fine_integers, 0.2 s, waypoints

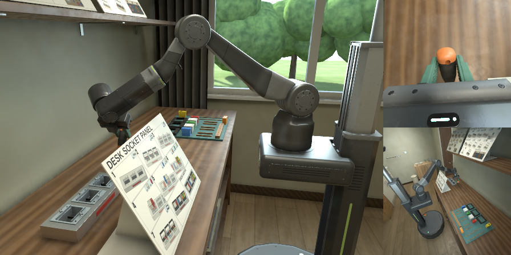R 703 67 156, 0 -60 -80, -100 0 0, 33. Base. Camera 216 1050 541, 20 -93 -32, -98 -21 0
70318,6696,15554,18538,-18484,6187,3335,0,0,0

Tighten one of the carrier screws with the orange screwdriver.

70267,8679,17175,19436,-19385,4976,3052,1,3,2
